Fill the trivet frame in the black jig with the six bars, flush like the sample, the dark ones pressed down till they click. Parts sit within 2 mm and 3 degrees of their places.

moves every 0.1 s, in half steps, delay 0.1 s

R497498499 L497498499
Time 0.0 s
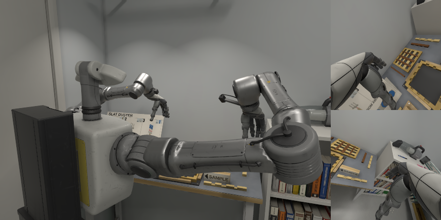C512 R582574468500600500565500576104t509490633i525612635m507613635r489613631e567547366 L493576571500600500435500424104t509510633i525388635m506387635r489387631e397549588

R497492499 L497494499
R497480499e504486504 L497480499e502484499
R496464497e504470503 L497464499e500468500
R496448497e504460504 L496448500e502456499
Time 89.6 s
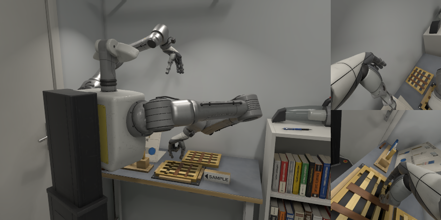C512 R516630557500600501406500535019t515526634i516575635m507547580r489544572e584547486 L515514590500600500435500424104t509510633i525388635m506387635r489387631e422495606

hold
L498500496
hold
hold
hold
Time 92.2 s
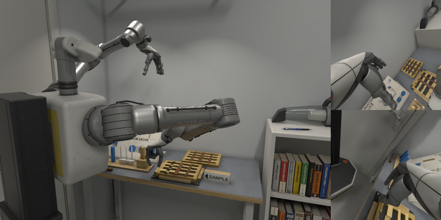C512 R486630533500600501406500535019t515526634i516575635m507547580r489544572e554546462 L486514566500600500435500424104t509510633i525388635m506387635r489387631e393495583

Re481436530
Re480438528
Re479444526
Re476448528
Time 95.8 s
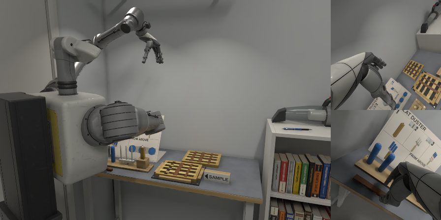C512 R410640562501600503533497594019t515526634i516575635m507547580r489544572e485570516 L485499566500600500435500424104t509510633i525388635m506387635r489387631e393486576

L502498495
R503498496 L504498494
hold
hold
hold
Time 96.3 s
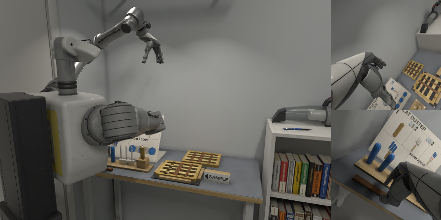C512 R410640562501600503533497594019t515526634i516575635m507547580r489544572e486570516 L485499566500600500435500424104t509510633i525388635m506387635r489387631e393486576

R501500497
R503512496
R507526496 L500498496
R506530495
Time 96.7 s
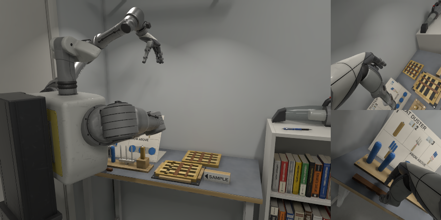C512 R411642562501600503533497594019t515526634i516575635m507547580r489544572e486570516 L485499566500600500435500424104t509510633i525388635m506387635r489387631e393486576

R504528496t500502500i500499500e502532490
R501518497t501505500i500495500e499536489
R499510498t501509500i500492500e502530490
R499502498t502510500i501489500e502516495
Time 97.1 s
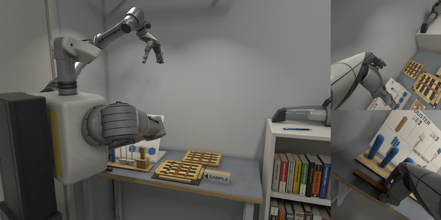C512 R411647562501600503533497594014t515529634i516572635m507547580r489544572e486576514 L485499566500600500435500424104t509510633i525388635m506387635r489387631e393486576

Rt500502499i500498499
Rt501509497i502491497m500500499r500500498 L500498496
Rt502517494i503484494m500500497r500500497
Rt502522493i503479493r500500497
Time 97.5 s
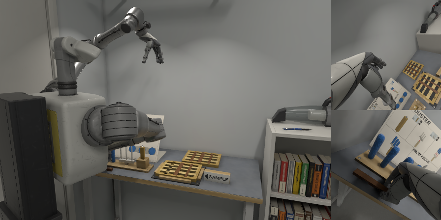C512 R411647562501600503533497594004t516536633i517565634m507547579r489544571e486578513 L485499566500600500435500424104t509510633i525388635m506387635r489387631e393486576

Rt502521493i503480493m500500496r500500497
Rt502520493m500500497r500500497
Rt502520493m500500497r500500497
R501494497t501520493m500500497r500500497
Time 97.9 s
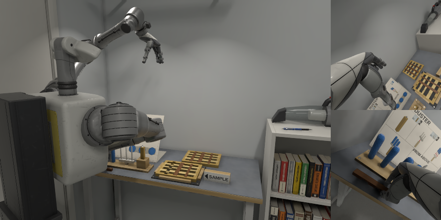C512 R411647562501600503533497594003t516537633i517564635m507547575r489544567e486578513 L485498566500600500435500424104t509510633i525388635m506387635r489387631e393486576

R502478495t502520493m500500497r500501497
R506460490500498500500t502520493m500500497r500501497
R528444479500490500500t502520493m500500497r500501497
R554438469500480500500t502520493m500500497e578454490
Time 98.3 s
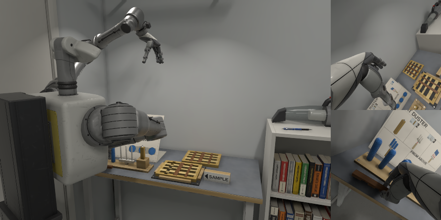C512 R412642561501600503532497595003t516537634i518564635m507547571r489545563e488577514 L485499566500600500435500424104t509510633i525388635m506387635r489387631e393486576

R579450456500468500500t502520493m500501497r500501498e613446475
R594468451500458500500t502520493e630446457
R603484451499452498500t502520493m500501499r500501499
R605490451497448499500t502520493
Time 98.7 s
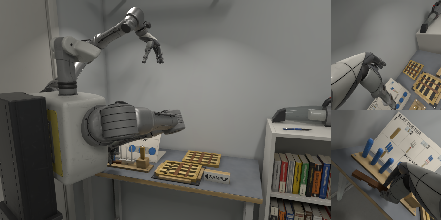C512 R428633552500600504508496600003t516537634i518564635m507548568r489546561e508567509 L485499566500600500435500424104t509510633i525388635m506387635r489387631e393486576

R605496454498446501500t502520493e633450408
R605498456498444501500t502520493
R605498460498444501500t502520493
R605498463498444501500t502520493
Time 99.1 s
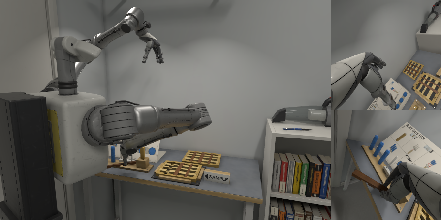C512 R446633545500600504475496597003t516537634i518564635m507548568r489546560e534557492 L485498566500600500435500424104t509510633i525388635m506387635r489387631e393486576

R605500469498442501500t502520493e568416412
R606500476498442501500t502520493e541398435
R609500485498444501500t502520493
R611500498498444501500t502520493
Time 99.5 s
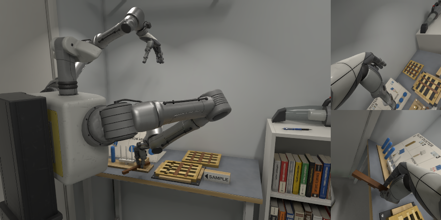C512 R470633538498600503436496576003t516537634i518564635m507548568r489546560e548542474 L486498566500600500435500424104t509510633i525388635m506387635r489387631e393486576

R611500516498446501500t502520493
R609498535498450501500t502520493
R602500556497458499500t502520493
R591502573499466498500t502520493e446498572
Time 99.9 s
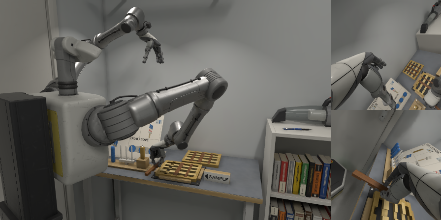C512 R492633542496600502413496548003t516537634i518564635m507548568r489546560e544521476 L486498566500600500435500424104t509510633i525388635m506387635r489387631e393486576

R574508581499474498500t502520493e467544559
R558518576499482498500t502520493e483574547
R538524557499490498500t502520493e490576534
R522526534t502520493e495562521
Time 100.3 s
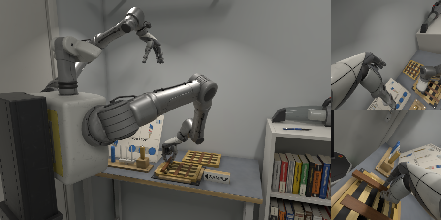C512 R505635556496600501406496534003t516537634i518564635m507548568r489546560e536526487 L486499566500600500435500424104t509510633i525388635m506387635r489387631e393486576

R508516516t502520493e498540510
Rt502520493
Rt502520493i503480492
Rt502520493
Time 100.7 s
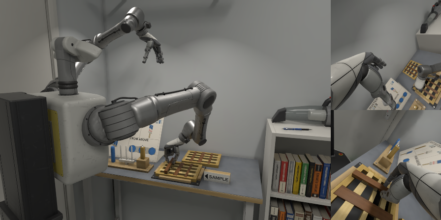C512 R508639561497600501405497532003t516537634i518564635m507548568r489546560e536534489 L485498566500600500435500424104t509510633i525388635m506387635r489387631e393486576

Rt502520493
Rt502520493
Rt502520493
Rt502520493
Rt502520493
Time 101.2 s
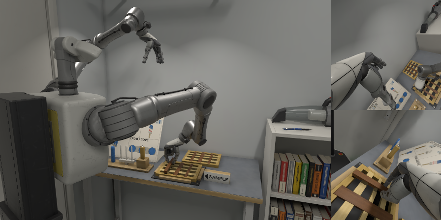C512 R508639561497600501405497533003t516537634i517564635m507548568r489546560e536534489 L486498566500600500435500424104t509510633i525388635m506387635r489387631e393486576

Rt502520493
R502498499t502520493
R504498500498502501500t502520493
R504502500t502520493e503522501
R503506501t502520493e504524498
R500508500t502520493e506526495
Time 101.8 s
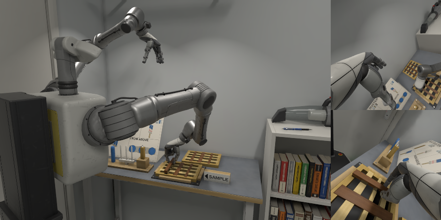C512 R509639561496600500406496533003t516537634i517564635m507548568r489546560e536535489 L485498566500600500435500424104t509510633i525388635m506387635r489387631e393486576

R499508498t502520493e505526497
R498506496t502520493e504518496
R497504495t502520493e502514499
R497504495t502520493e504518496
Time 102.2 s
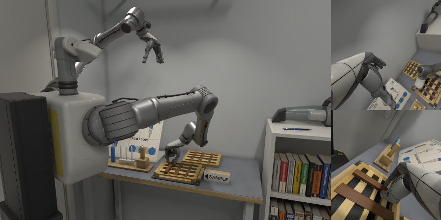C512 R509641562496600500406497533003t516537634i517564635m507548568r489546560e538539488 L486498566500600500435500424104t509510633i525388635m506387635r489387631e393486576

R498506496t502520493e504524498
R499510498498500501500t502520493e499526503
R500510500495500503500t502520493e496526509
R500510500494500501500t502520493e494526510
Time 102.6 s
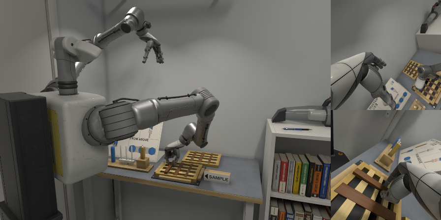C512 R509642561496600500406496533003t516537634i517564635m507548568r489546560e539541487 L485498566500600500435500424104t509510633i525388635m506387635r489387631e393486576

R500510500494500501500t502520493e494530510
R499510498t502520493
R500502500t502520493
Rt502520493
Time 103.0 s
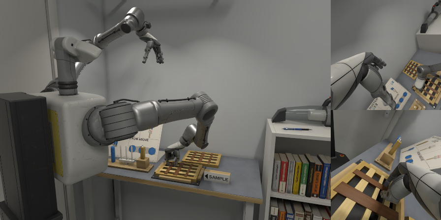C512 R509645561495600496406497534003t516537634i517564635m507548568r489546560e538546488 L485499566500600500435500424104t509510633i525388635m506387635r489387631e393486576

Rt502520493
Rt502520493
Rt501513496i502487495
Rt500503499i500497499
R499498498t500499500i500501500
R499494498
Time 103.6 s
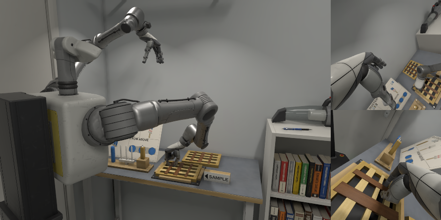C512 R509645561495600496406497534005t516536634i517565635m507548568r489546560e538546488 L485498566500600500435500424104t509510633i525388635m506387635r489387631e393486576

R499490498t500499500
R499486498i500501500
R499486498t500499500
R499486498t500499500i500501500
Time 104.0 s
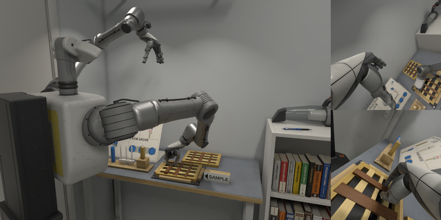C512 R509643561495600496406497534007t516535634i517566635m507548568r489546560e538545488 L486499566500600500435500424104t509510633i525388635m506387635r489387631e393486576

R499486498t500501500i500499500m499499512r500497511
R499486498t500503501i500497501
R499490498
R498494496t500504500i500495500
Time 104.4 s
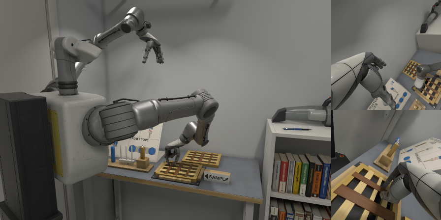C512 R509641562495600496406497534005t516536634i517566636m507547578r489543570e538543488 L486498566500600500435500424104t509510633i525388635m506387635r489387631e393486576

Rt501505500i501493500m500500501
Rt501505500i501493500
R499498498t501504500i501494500
Rt501505500i501495499
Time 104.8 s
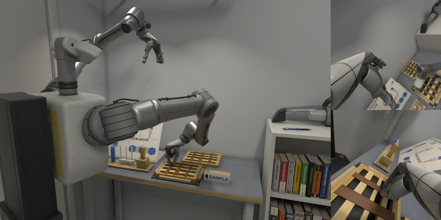C512 R509640561495600496406497534000t517541635i518559636m507547580r489543571e539542487 L486498566500600500435500424104t509510633i525388635m506387635r489387631e393486576

R499500498t500503500i500496499
R499504498t501511496i502487495m500500498r500500498
R499508498t501510496i502489496m500500496r500500497
R499510498t500504498i501494498r500500497
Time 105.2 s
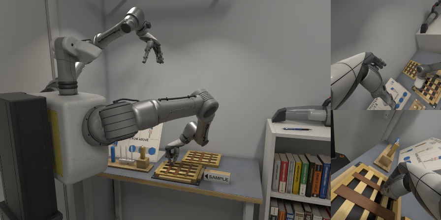C512 R509641561495600496406497534000t517543634i518555635m507547579r489543570e538543487 L485498566500600500435500424104t509510633i525388635m506387635r489387631e393486576

R499512498t501505498m500500497r500500497
R498516496t501515495i502485494m500500497r500500497
R501520497t503525490i504477489m500500497r500500497
R501526497t503527489i505476488m500500497r500500497
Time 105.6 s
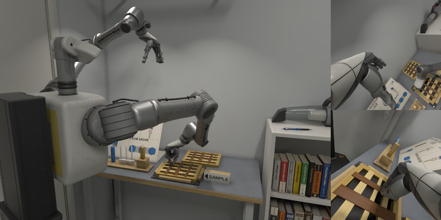C512 R509642562495600496406496534000t517542634i518553635m507547575r489543566e538544488 L485498565500600500435500424104t509510633i525388635m506387635r489387631e393486576

R503528496t503527489m500500497r500501497
R503534496t503526489i505476488m500500497r500501497
R502500499t503526489m500500497
Rt503527488m500501497r500501498
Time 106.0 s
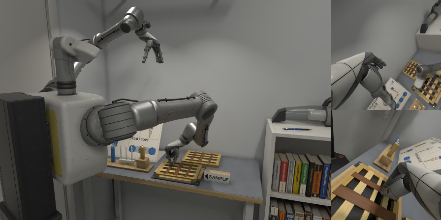C512 R509642562494600496406496534000t517543635i518552635m507547571r489544563e538545488 L485498565500600500435500424104t509510633i525388635m506387635r489387631e393486576

R500502500500500500500t503526488
Rt503526488m500501498r500501499
Rt503526488r500502499
Rt503526489
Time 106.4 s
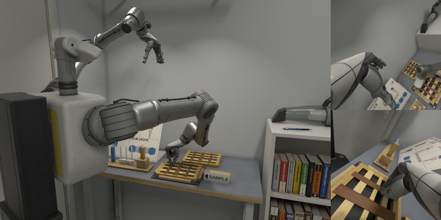C512 R509642562495600496406496534000t517543634i518553635m507548568r489545561e538544488 L486498566500600500435500424104t509510633i525388635m506387635r489387631e393486576

R499494494t502524490i504479490r500501500
R500474491t500510496i501494497m500499504r500499503
R501448484501500497500t498489500i499515501m500498508r500497507
R501422462503500496500t496479501i498523501m500499508r500498506
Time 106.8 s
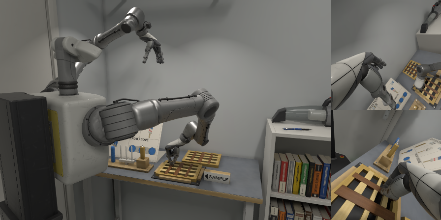C512 R509639561495600496406497534000t517543634i518555635m507548570r489546562e539542487 L486499566500600500435500424104t509510633i525388635m506387635r489387631e393486576

R502410441504500496500t496479501r500499506
R503408429504500496500t498487500i499515500m500500502r500499505
R503418434503500496500m500500502
R503436447503500496500m500500502
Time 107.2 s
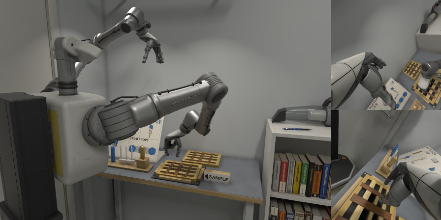C512 R510621550499600499406499534023t514523635i517577636m507547576r489544570e544525476 L485498565500600500435500424104t509510633i525388635m506387635r489387631e393486576

R502460463m500500502
R502480481m500500502
Rm500500502
hold
